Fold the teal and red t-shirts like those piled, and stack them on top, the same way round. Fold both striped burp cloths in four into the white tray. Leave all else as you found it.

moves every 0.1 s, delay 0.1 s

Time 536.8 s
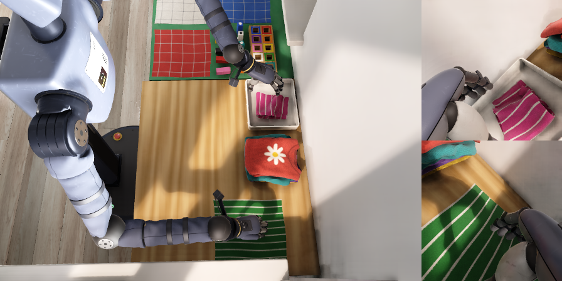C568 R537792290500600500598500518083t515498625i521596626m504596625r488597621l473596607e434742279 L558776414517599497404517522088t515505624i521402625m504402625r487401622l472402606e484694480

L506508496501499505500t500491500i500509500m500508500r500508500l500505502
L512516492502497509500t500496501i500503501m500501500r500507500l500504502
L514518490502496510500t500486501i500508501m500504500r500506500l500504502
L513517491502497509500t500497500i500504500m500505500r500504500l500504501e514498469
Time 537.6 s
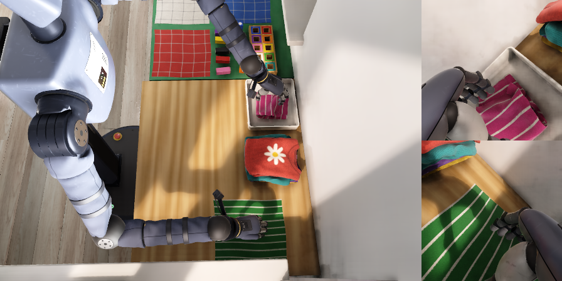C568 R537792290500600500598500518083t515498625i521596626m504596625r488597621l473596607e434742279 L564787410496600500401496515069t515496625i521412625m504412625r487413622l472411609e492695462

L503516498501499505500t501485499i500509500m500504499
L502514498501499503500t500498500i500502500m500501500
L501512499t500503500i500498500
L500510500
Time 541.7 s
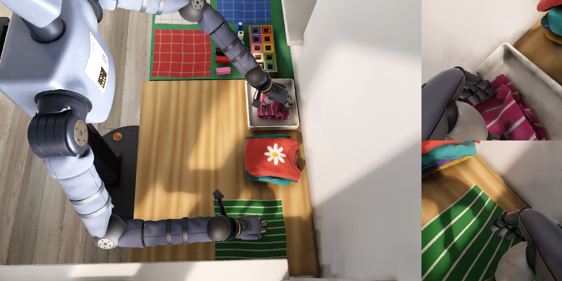C568 R537792290500600500598500518083t515498625i521596626m504596625r488597621l473596607e434742279 L571798408501600500401501514064t515491625i521412626m504412625r487413622l472412609e491706450

L502496500m500501500r500503500l500502500
L500489502500501499500i500501500m500502500r500504500l500503500
L498484504499502498500t500505500i500497500m500496500r500493500l500497500
L496481505499502497500t500507500i500494500m500493500r500489500l500491498
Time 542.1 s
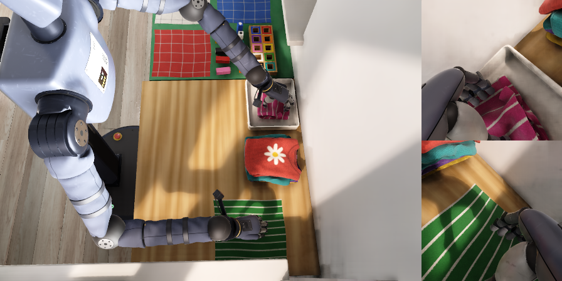C568 R537792290500600500598500518083t515498625i521596626m504596625r488597621l473596607e434742279 L572796408502600500401502515065t515492625i521413625m504413625r487417622l472415609e492704451

L494481506499502497500m500494500
L492481507500502497500
L488481508500503497500
L483480510499503496500
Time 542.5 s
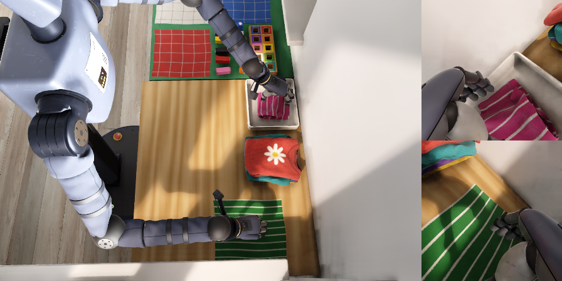C568 R537792290500600500598500518083t515498625i521596626m504596625r488597621l473596607e434742279 L569788411507600499402507518077t515499625i521407626m504407625r487406622l472406607e491699461

L478480512498502495500
L473480512498502495500
L472481512499502495500e483494534
L482488508499502496500e489494521
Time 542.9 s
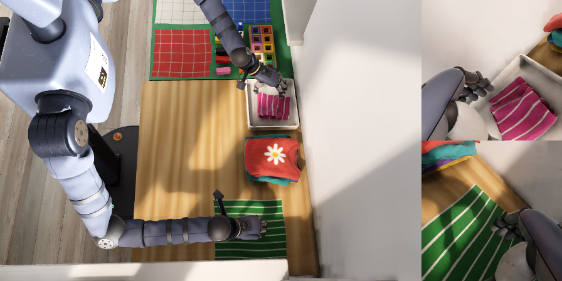C568 R537792290500600500598500518083t515498625i521596626m504596625r488597621l473596607e434742279 L561779415514599497403514521078t515500625i521407625m504407625r487406622l472406607e485696477

Le497496507
L500501499500500501500
hold
L500500500
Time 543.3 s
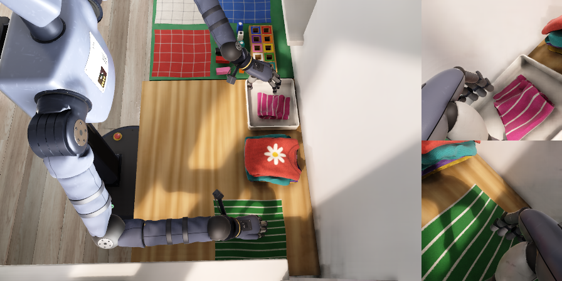C568 R537792290500600500598500518083t515498625i521596626m504596625r488597621l473596607e434742279 L556776417517598496404518522078t515500625i521407625m504407625r487406622l472406607e483694482

hold
hold
hold
L500501501
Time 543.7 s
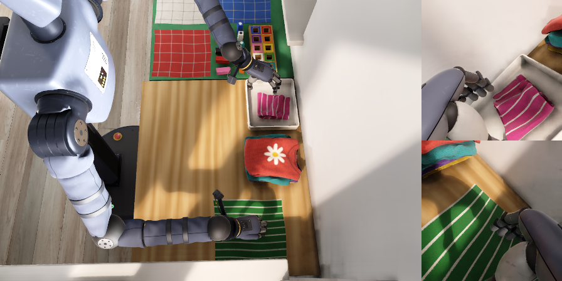C568 R537792290500600500598500518083t515498625i521596626m504596625r488597621l473596607e434742279 L556776417517598496404517522078t515500625i521407625m504407625r487406622l472406607e483694482

hold
hold
L499499500
hold
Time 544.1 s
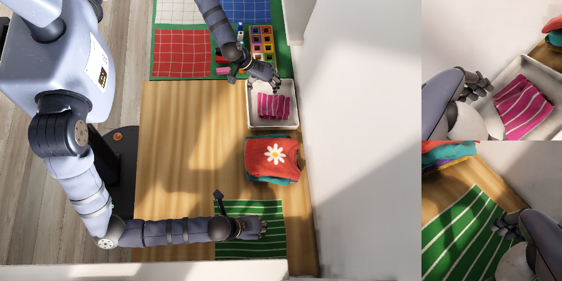C568 R537792290500600500598500518083t515498625i521596626m504596625r488597621l473596607e434742279 L556776417517599496404517522078t515500625i521407625m504407625r487406622l472406607e483694482

L507503500500499501500t500492500i500508500m500509500r500508500l500515502
L520510500501498502500t500489500i500512500m500512500r500511500l500518502
L528516501501497503500t500489500i500511500m500512500r500511500l500515501
L529517501501497504500t500490500i500511500m500512500r500511500
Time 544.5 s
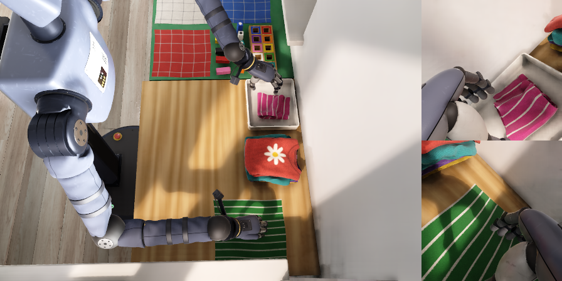C568 R537792290500600500598500518083t515498625i521596626m504596625r488597621l473596607e434742279 L560778417515599497403516521064t515493625i521414626m504415625r487413622l472419609e484695479

L525516501501497504500t500490500i500510500m500505500r500511500
L521515501501497503500t500492500i500505500m500505500r500505500
L518516502501497503500t500497500i500503500m500503500r500504500
L516517502500498504500i500502500m500501500
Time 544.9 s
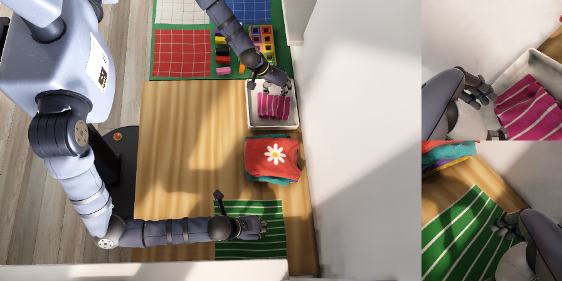C568 R537792290500600500598500518083t515498625i521596626m504596625r488597621l473596607e434742279 L571786418509600499402509517041t515481625i521426626m504424625r487426622l472425609e489697467

L513516501500499504500t501493498i500506499m500502499
L510515500501499503500t500497500i500502500m500501500
L507513500t500500501i500499500
L502512500t500503500
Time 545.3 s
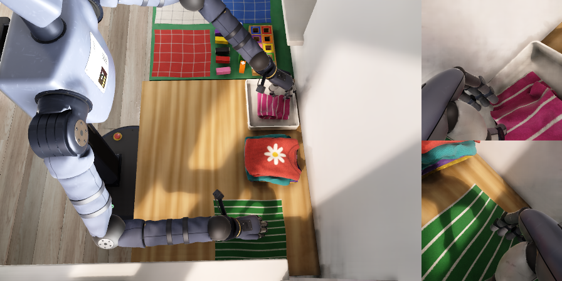C568 R537792290500600500598500518083t515498625i521596626m504596625r488597621l473596607e434742279 L576792418504600499401504515032t515476624i521430625m504427625r487427622l472425609e491702456

L500510501t500501500
L500509501
L500507501
hold
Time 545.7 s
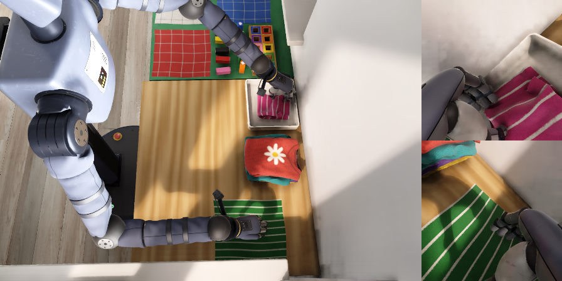C568 R537792290500600500598500518083t515498625i521596626m504596625r488597621l473596607e434742279 L577797419503600500401503514036t515478624i521428625m504427625r487428622l472425609e491706452

hold
L499501500t500496500i500504500m500504500r500505500l500505500e501497498
L498501500t500495500i500505500m500505500r500506500
L497501500t500495500i500505500m500505500r500506500l500505500
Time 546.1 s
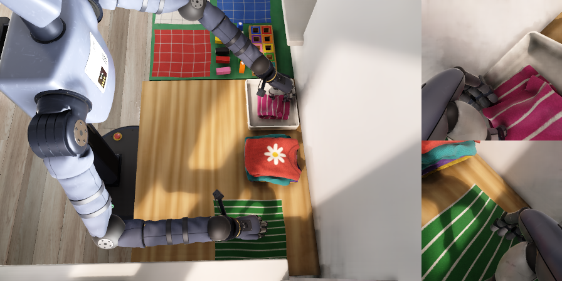C568 R537792290500600500598500518083t515498625i521596626m504596625r488597621l473596607e434742279 L577798419504600500401504514034t515478624i521429625m504428625r487429622l472427609e491706451

L497501501t500495500i500505500m500505500r500506500l500505500
L497500501t500496500i500505500m500505500r500506500l500505500e498503507
L497500501t500496500i500505500m500505500r500506500l501505500e497504508
L497501501t500496500i500505500m500505500r500506500l501505500
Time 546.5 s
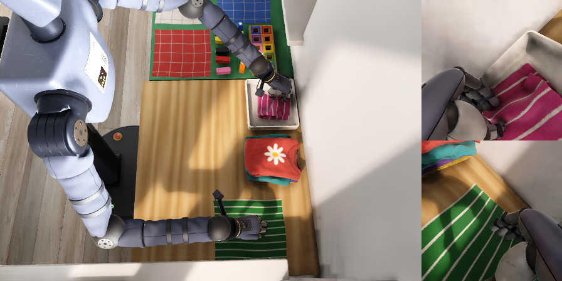C568 R537792290500600500598500518083t515498625i521596626m504596625r488597621l473596607e434742279 L575798419504600500401504514021t515472624i521436625m504435625r487437622l472434609e491705453

L497501501t500496500i500505500m500505500r500506499l500505500
L497500501t500496500i500505500m500505500r500506499l500505500
L497500501t500496500i500506500m500505500r500506500l500505500
L497501501t500496500i500506500m500505500l500505500
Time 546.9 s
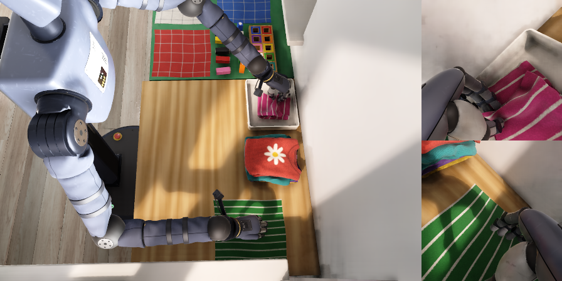C568 R537792290500600500598500518083t515498625i521596626m504596625r488597621l473596607e434742279 L574798419504600500401504514010t515466624i521442626m504441625r487445621l472440609e490706455

L497500501t500495500i500506500m500506500r500505500l500505500
L498500500t500494500i500507499m500506500r500505500l500505500
Lt500493499i500508497m500507499l500505500
Lt500495499i500506499m500503499l500505500
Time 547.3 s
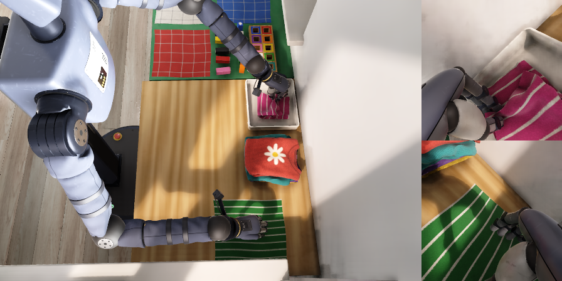C568 R537792290500600500598500518083t515498625i521596626m504596625r488597621l473596607e434742279 L573797419504600500401504514004t515465625i521446627m504446627r487451622l472446609e490705457

Lt502482494i499511496m501506497
Lt503470488i498517493m501509495
Lt505463482i497522490m501512493
Lt505463482m501511494
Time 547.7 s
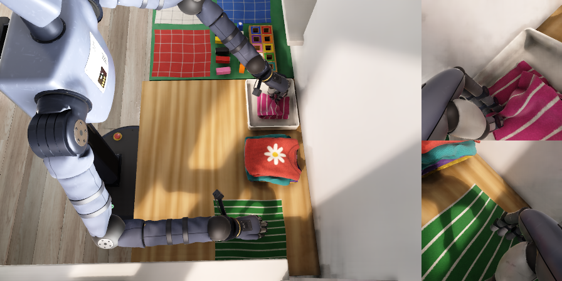C568 R537792290500600500598500518083t515498625i521596626m504596625r488597621l473596607e434742279 L573798419504600500401504514002t514464625i520448626m504448627r487453622l472451609e490705457

hold
L500498500
L501495500500500499500
L502493500m500512494
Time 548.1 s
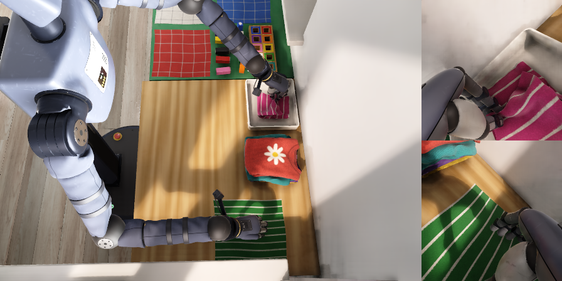C568 R537792290500600500598500518083t515498625i521596626m504596625r488597621l473596607e434742279 L573797419504600500401504514001t515464625i521448626m505448626r487453622l472451609e490705457

L503493500499500499500
L504495500499500499500
L504498500500500498500
L504499500
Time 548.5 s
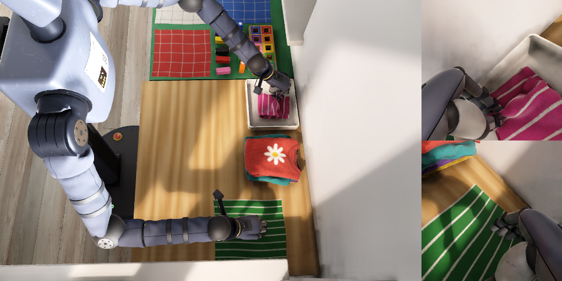C568 R537792290500600500598500518083t515498625i521596626m504596625r488597621l473596607e434742279 L574795419506600499401506514000t515464625i521448626m504448626r487453622l472451609e490704458

L505499501500500499500
L506498501500500498500
L507499500499500498500
L508500500499500498500
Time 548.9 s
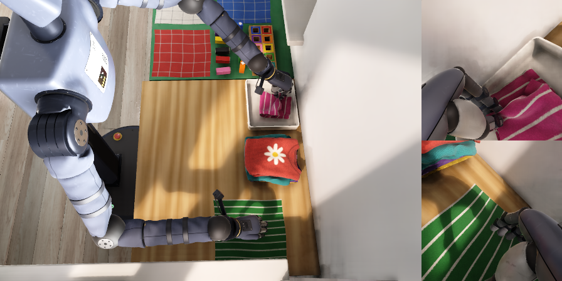C568 R537792290500600500598500518083t515498625i521596626m504596625r488597621l473596607e434742279 L577794419508600499401508514000t515464625i521448626m504448626r487453622l472451609e490705457

L509499500500500498500
L506499500500500498500
hold
hold
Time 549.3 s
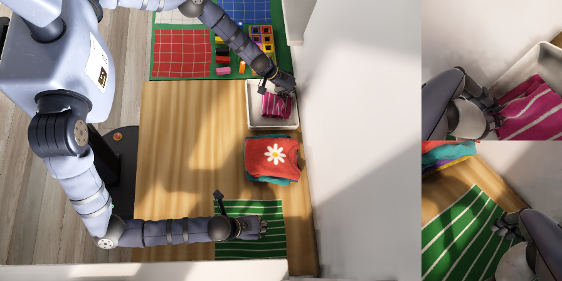C568 R537792290500600500598500518083t515498625i521596626m504596625r488597621l473596607e434742279 L580794419511599499402511514000t515464625i521448626m504448627r487453622l472451609e490706454

L500500500
hold
Lt504471487i498516493m501507495r500497500l500496500
L501500500500500499500t502489495i500499499m500496498r500490500l499492501
L502500500500500497500t501506499i500489500m500489500r500486500l499483500
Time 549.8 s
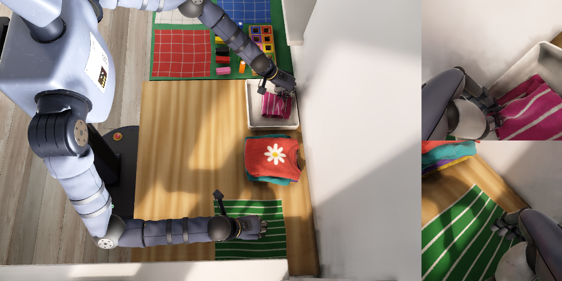C568 R537792290500600500598500518083t515498625i521596626m504596625r488597621l473596607e434742279 L580794419511599499402511514001t514463625i521448626m504447626r487451622l472449609e490706454

L502499500499500496500t501510499i500486499m500489499r500484501l500484500
L500498500499500497500t500513501i500487499m500489500r500489500l501490499
L500498501499500497500t500507501i500494500m500495500l501495500
L500496501500500496500t500502500i500499500l501498500
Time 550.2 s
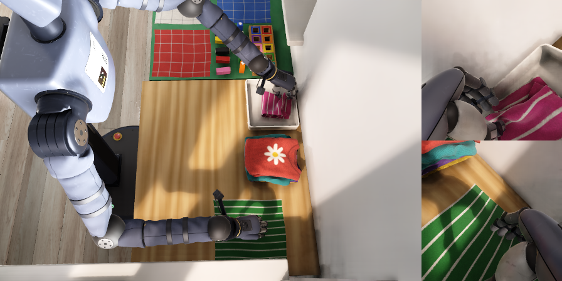C568 R537792290500600500598500518083t515498625i521596626m504596625r488597621l473596607e434742279 L581794419515599498402516514025t515473624i521433625m504433625r487434622l472433609e489707456

L499493501500500495500t500499500m500501500
L493484503499501496500i500501500e496493524
L485474505499501497500e495485535
L480470506499502498500
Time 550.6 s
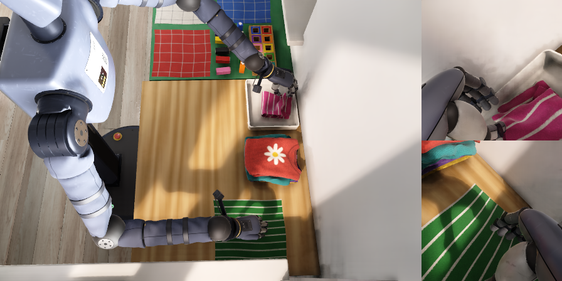C568 R537792290500600500598500518083t515498625i521596626m504596625r488597621l473596607e434742279 L579788420522598497404522515025t515473625i521433625m504434625r487433622l473431609e488707462

L476474505499502499500
L473480505500502499500
L471483504
L468487504500502500500
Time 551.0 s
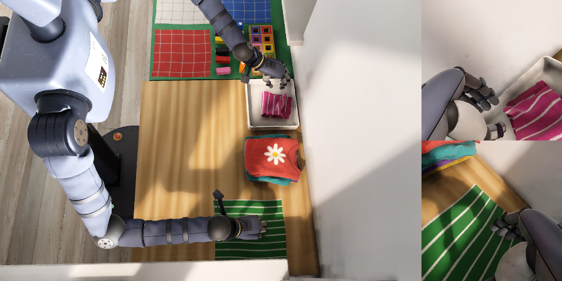C568 R537792290500600500598500518083t515498625i521596626m504596625r488597621l473596607e434742279 L568778422524597496405524517024t515473625i521433625m504434625r487433622l473431609e483701477

L467490504e485493525
L476495503
hold
L499501500
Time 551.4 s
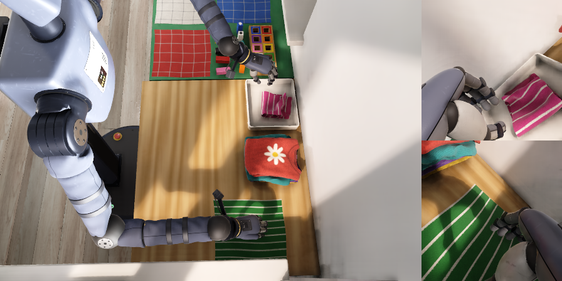C568 R537792290500600500598500518083t515498625i521596626m504596625r488597621l473596607e434742279 L557774423524597496405525518024t515473625i521433625m504434625r487433622l473431609e477699487

hold
L500500500
hold
L504502497500501501500t500504500i500496500m500496500r500496500l500496500
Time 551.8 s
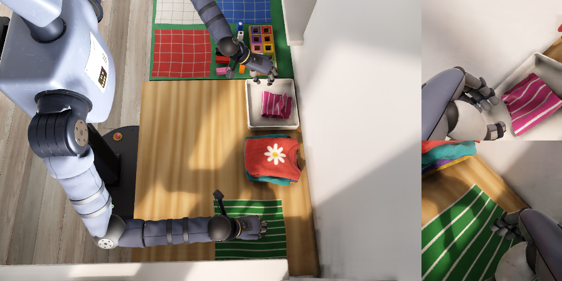C568 R537792290500600500598500518083t515498625i521596626m504596625r488597621l473596607e434742279 L557774423524597496405524518024t515473625i521433625m504434625r487433622l473431609e477699488

L517508491501502504500
L527512485501502505500
L529513484501502506500
L526514486502502506500
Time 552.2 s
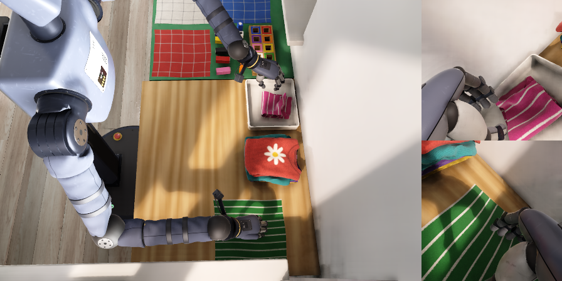C568 R537792290500600500598500518083t515498625i521596626m504596625r488597621l473596607e434742279 L565778419518598496404519521032t515476625i521430626m504430625r487429622l473427609e482699481

L521513489502501506500
L517514492502500506500e515497465
L515515494502500506500e512499466
L513516495501500506500e509505467
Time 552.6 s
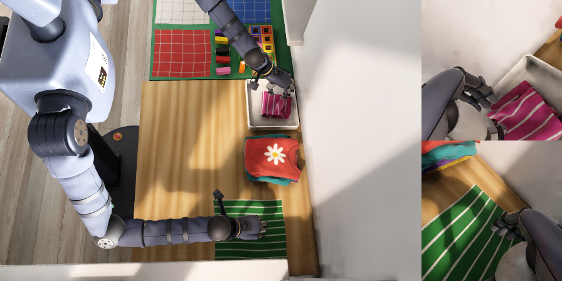C568 R537792290500600500598500518083t515498625i521596626m504596625r488597621l473596607e434742279 L573785415508600498403509523032t515477625i521430626m504430625r487429622l473427609e490697465

L510516497501500505500e504510472
L505517498501500503500e500514478
L499519500e498515486
L496518501e497512492
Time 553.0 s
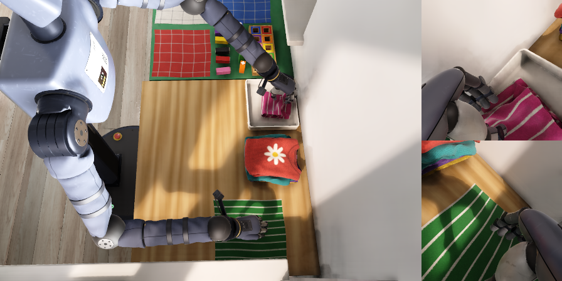C568 R537792290500600500598500518083t515498625i521596626m504596625r488597621l473596607e434742279 L576792414502600500403502523032t515477625i521429626m504430625r487429622l473427609e492701453

L496515502
L497510501
L497507500
L498504500
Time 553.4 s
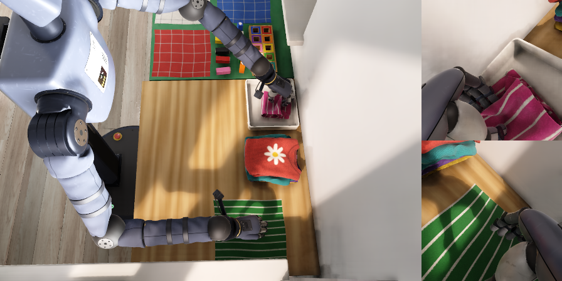C568 R537792290500600500598500518083t515498625i521596626m504596625r488597621l473596607e434742279 L575798414502600500403502523032t515477625i521430626m504430625r487429622l473427609e491705451

hold
hold
Lt500507500i500494500m500494500r500494500l500494500
L499501501t500517500i500486500m500483500r500488500l500486500
Lt500520499i500487500m500481499r500488500l500489500
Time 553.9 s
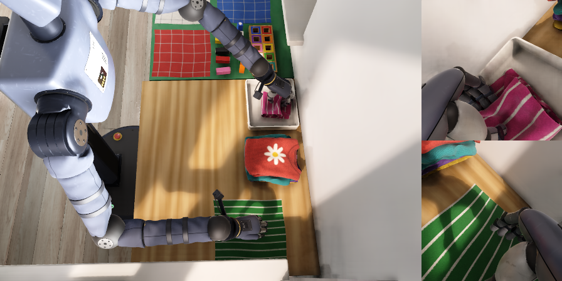C568 R537792290500600500598500518083t515498625i521596626m504596625r488597621l473596607e434742279 L575798414502600500403502523034t515477624i521428626m504428625r487427622l473426610e491706451

Lt500517499m500490500r500491500
Lt500511499m500499500l500497500
Lm500500501r500499500l500498500
Lt500492501i500503500m500501500r500504500l500503500
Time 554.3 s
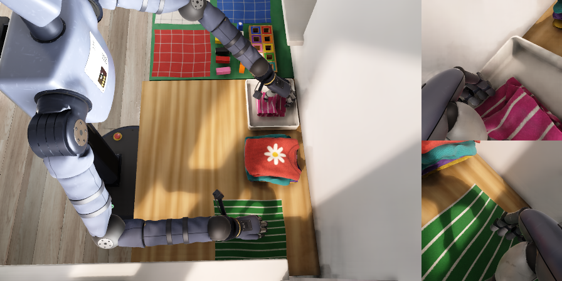C568 R537792290500600500598500518083t515498625i521596626m504596625r488597621l473596607e434742279 L574798414502600500403502523069t515498624i521415626m504412625r487415622l472413610e491706451

Lt500496501i500499500m500502500r500500499l500502500
Lt500493501i500499500r500499500l500498499
Lt501493501i500504500m500502500r500504500l500503499
Lt501499500i500499500r500499500l500501500
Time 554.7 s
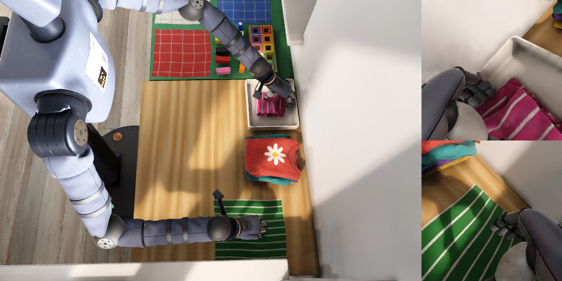C568 R537792290500600500598500518083t515498625i521596626m504596625r488597621l473596607e434742279 L574798414502600500403502523066t514495625i521415626m504414625r487415621l472414610e491706451

Lt501498500i500501500m500501500r500503500l500502500
Lt501492500i500503500m500503500r500503500l500502500
Lt501489499i500506499m500504499r500505500l500503500
Lt500492500r500504500l500503500
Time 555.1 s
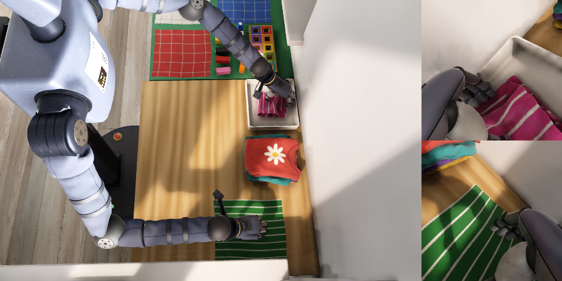C568 R537792290500600500598500518083t515498625i521596626m504596625r488597621l473596607e434742279 L574798414502600500403502523057t515489625i521419626m504417625r487420622l473418609e491706451

L500501500t500503500i500496500m500499500r500497500l500499500
Lt499509500i500493501m500496501r500493500l501496500
L499501501t499510500
Lt500508500m500498500
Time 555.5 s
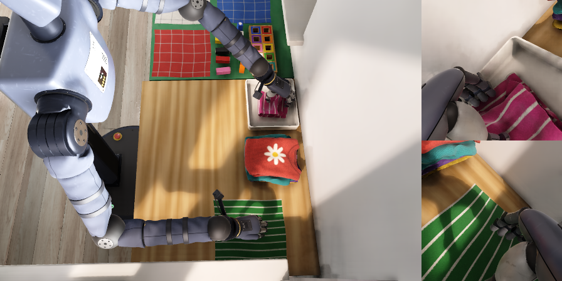C568 R537792290500600500598500518083t515498625i521596626m504596625r488597621l473596607e434742279 L574798414502600500403502523059t515490625i521416626m504416625r487416622l473416609e491706451

L499500501l500498500
L499500500l499498500
L499501500l499498500
L499501500t501500499
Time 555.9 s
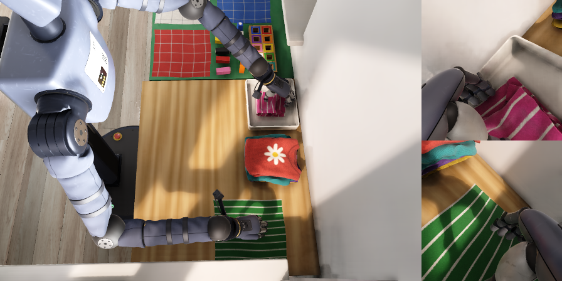C568 R537792290500600500598500518083t515498625i521596626m504596625r488597621l473596607e434742279 L574798414502600500403502523066t515495625i521415626m504415625r487415622l473413609e491705452

Lt501499499
L499500501t501498500
L499497500
L500492500t500498500
